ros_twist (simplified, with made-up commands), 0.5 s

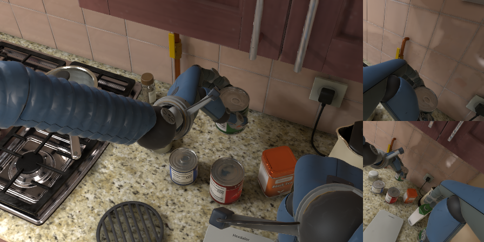R 633 -294 302, 0 0 -100, 100 0 0, 154, tips 26 -17 196, 37 167 199, 7 168 200, -22 168 194. L 972 -68 172, 51 -55 -66, -74 -67 -2, 73, tips 26 -24 198, 37 -122 200, 7 -124 200, -22 -117 194. Camera 274 -262 948, 59 28 -76, 41 -91 -2

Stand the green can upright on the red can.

right_twist: {linear: {x: 0.001, y: 0.001, z: 0.000}, angular: {x: 0.00, y: 0.00, z: 0.00}}
right_gripper: {position: 0.154}
right_thumb: {thumb_x: 0.000, thumb_y: 0.000, thumb_z: 0.000}
right_index: {index_x: 0.000, index_y: 0.000, index_z: 0.000}
right_middle: {middle_x: 0.000, middle_y: 0.000, middle_z: 0.000}
right_ring: {ring_x: 0.000, ring_y: 0.000, ring_z: 0.000}
left_twist: {linear: {x: -0.180, y: -0.053, z: 0.027}, angular: {x: -0.01, y: 0.01, z: -0.29}}
left_gripper: {position: 0.058}
left_thumb: {thumb_x: 0.000, thumb_y: 0.000, thumb_z: 0.000}
left_index: {index_x: 0.000, index_y: 0.000, index_z: 0.000}
left_middle: {middle_x: 0.000, middle_y: 0.000, middle_z: 0.000}
left_ring: {ring_x: 0.000, ring_y: 0.000, ring_z: 0.000}
